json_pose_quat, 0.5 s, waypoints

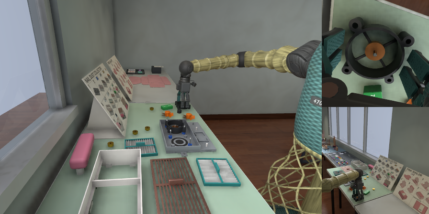R 520 -570 23, 1 0 -100, -2 100 0, 97. Base. Camera 797 507 426, -12 -92 -36, -99 11 4
{"arm": {"position": [0.520, -0.570, 0.023], "rotation": [0.004, -0.009, 1.000, 0.001], "gripper": 0.097}, "base": [0.000, 0.000, 0.000]}

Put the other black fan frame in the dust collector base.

{"arm": {"gripper": 0.076}}
